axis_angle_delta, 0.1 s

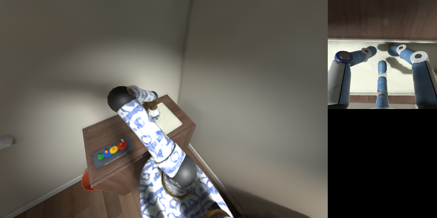R 495 -92 31, 0 0 -100, 91 -42 0, 25, tips 0 -21 147, 18 10 146, -18 10 147. Base. Camera 7 111 755, 57 -34 -75, -51 -86 0

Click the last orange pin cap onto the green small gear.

position: -0.1 -0.9 -0.1; rotation: -0.33 0.91 -0.24 0.2; gripper: 2.6; thumb: 0.0 0.0 0.0; index: 0.0 0.0 0.0; middle: 0.1 0.0 -0.1
base: 0.0 0.0 0.0
